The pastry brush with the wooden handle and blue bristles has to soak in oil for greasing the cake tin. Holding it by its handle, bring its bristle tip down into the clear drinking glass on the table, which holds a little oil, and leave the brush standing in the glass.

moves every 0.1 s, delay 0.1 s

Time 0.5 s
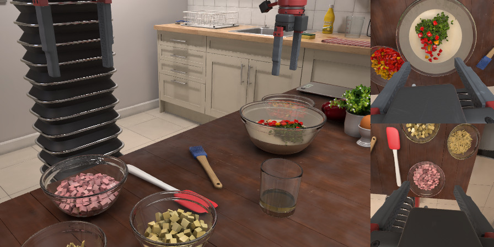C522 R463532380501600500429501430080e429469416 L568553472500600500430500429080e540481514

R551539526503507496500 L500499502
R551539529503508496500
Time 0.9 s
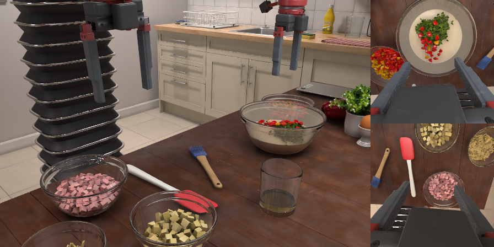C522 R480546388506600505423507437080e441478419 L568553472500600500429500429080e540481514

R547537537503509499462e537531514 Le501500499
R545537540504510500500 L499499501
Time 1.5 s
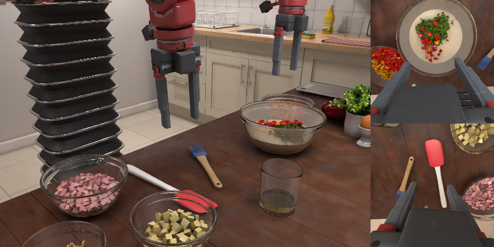C522 R501563405506599510414510449046e456488426 L568553472500600500430500429080e540481514

R531541547503512506500
R526546544503513507500
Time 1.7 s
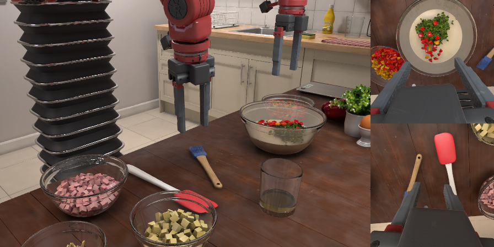C522 R507569413503599511411508455042e463490430 L568553472500600500429500429080e540481514

R522551540503514506500
R516552531503513505500
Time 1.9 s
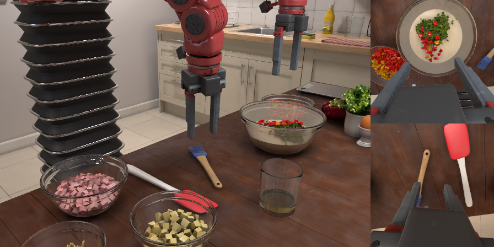C522 R512577420500599514408505461042e470494434 L568553472500600500430500429080e540481514

R510550523502511504500
R503542514501508503500
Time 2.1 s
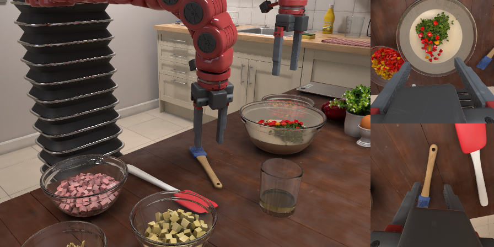C522 R516588427497599516404502470042e477505439 L568553472500600500429500429080e540481514

R499531507
R497519503499503500500
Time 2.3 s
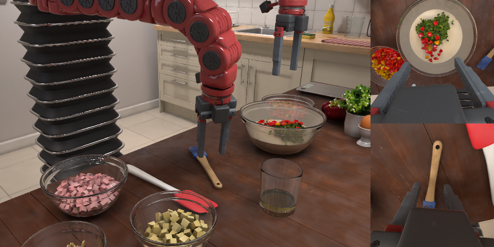C522 R517593429496598517403500474042e478508440 L568553472500600500429500429080e540481514

hold
hold
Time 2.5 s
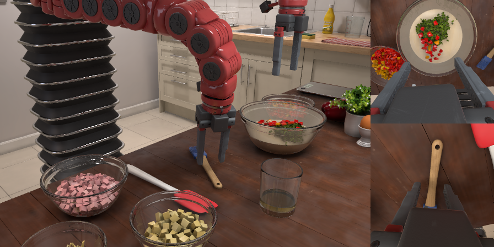C522 R517598429495598517403500476042e479512441 L568553472500600500429500429080e540481514

hold
hold
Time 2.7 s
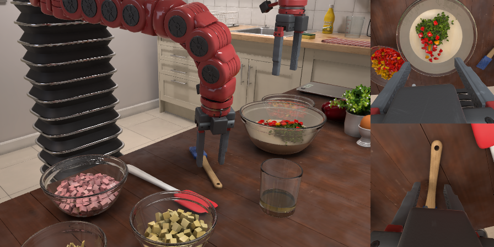C522 R516599429496599517403500477042e478512441 L568553472500600500430500429080e540481514

hold
hold
R497497502
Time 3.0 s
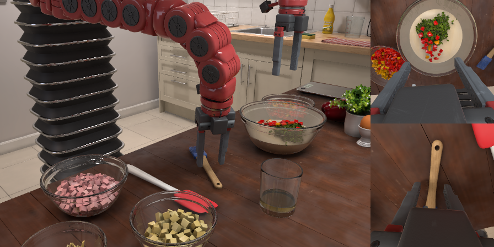C522 R517599429496599517403500477042e478512441 L568553472500600500430500429080e540481514

hold
R497497502
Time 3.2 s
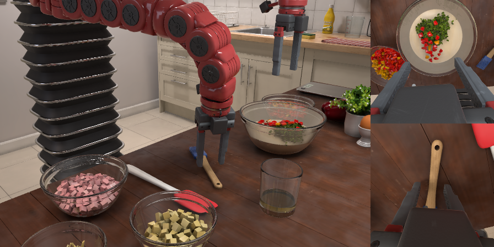C522 R516599430496599517403500477042e478512441 L568553472500600500429500429080e540481514

hold
hold
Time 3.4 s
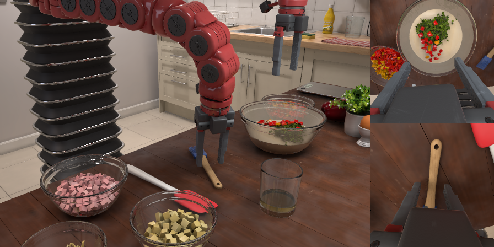C522 R516598430496599517403500477042e478511441 L568553472500600500429500429080e540481514

R498498501
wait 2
R499503501
R499509501
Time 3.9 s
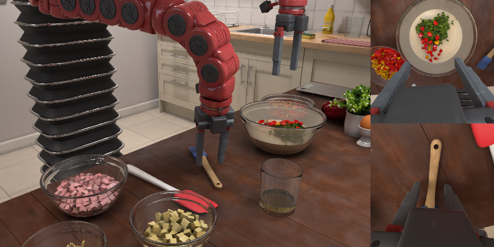C522 R516598430496599517403500477042e478511441 L568553472500600500429500429080e540481514

R499513501
R498514500
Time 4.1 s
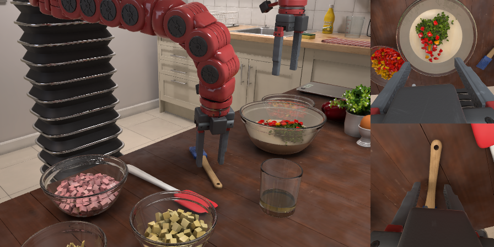C522 R516600430496599517403500476042e479514441 L568553472500600500429500429080e540481514

R498511501500500500500
R497506501
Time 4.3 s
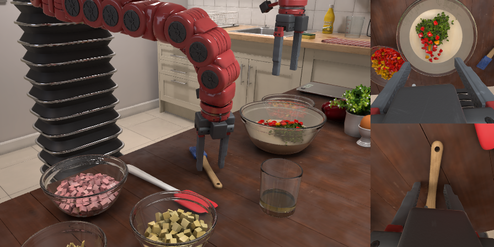C522 R516603429496598517403500477042e479517442 L568553472500600500430500429080e540481514

R497502501
hold
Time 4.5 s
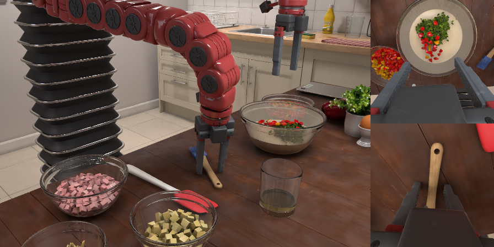C522 R516604429496598517403500477042e480517443 L568553472500600500429500429080e540481514

hold
R497498502500500500460
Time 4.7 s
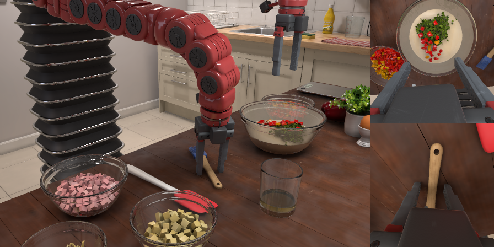C522 R516604429496598517403500477042e480517443 L568553472500600500429500429080e540481514

R497498502500500500460
R497498502500500500460
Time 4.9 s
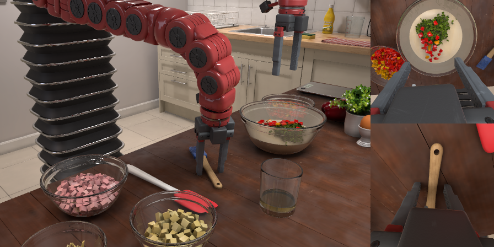C522 R516604429496598517403500477042e480517443 L568553472500600500429500429080e540481514

R498498501500500500460
hold
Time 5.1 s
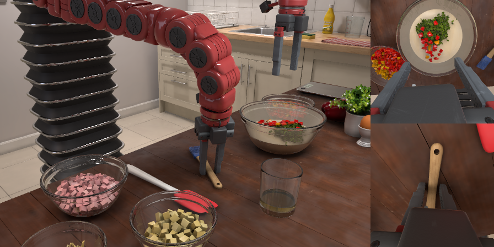C522 R516604429496598517403500477019e480517443 L568553472500600500430500429080e540481514

hold
hold
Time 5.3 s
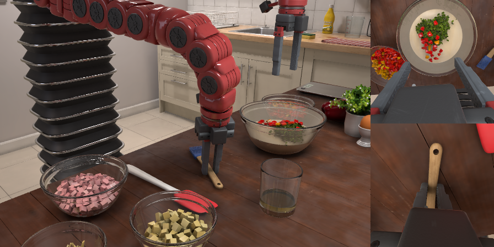C522 R516604429496598517403500477016e481517443 L568553472500600500429500429080e540481514

R497498502
hold
hold
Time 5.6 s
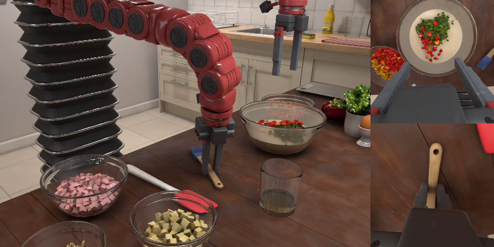C522 R517604429496598517403500477016e481517443 L568553472500600500429500429080e540481514

hold
R498490502500499500500e499495498
R499479502500499501500e500487497
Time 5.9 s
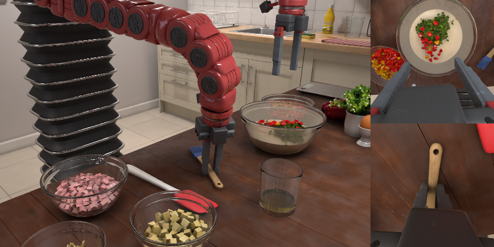C522 R517604429496598517403500477016e481517443 L568553472500600500429500429080e540481514

R501462501498498501500e498474494
R503448501497497501500
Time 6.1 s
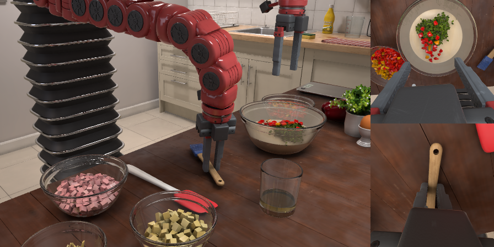C522 R517601429495598517403499476016e481516443 L568553472500600500429500429080e540481514

R505437499493496500500
R508431496490495498500
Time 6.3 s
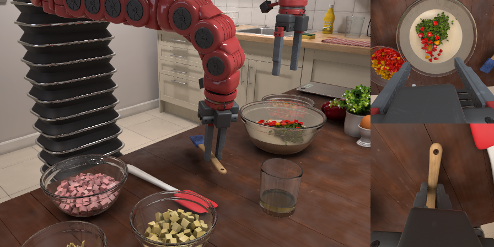C522 R518590429494599513404498473016e480506442 L568553472500600500430500429080e540481514

R512430491486495496500
R515432485483495495500e494460511
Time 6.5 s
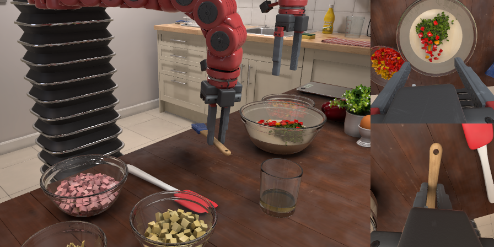C522 R520581428495600508404498471016e479501442 L568553472500600500430500429080e540481514

R519438479481495493500e497472514
R523444472479495492500e498483513
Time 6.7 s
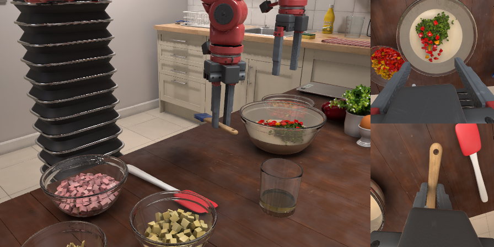C522 R523568424499600495405497468016e477490445 L568553472500600500430500429080e540481514

R527452466478496491500
R528458462478497491500
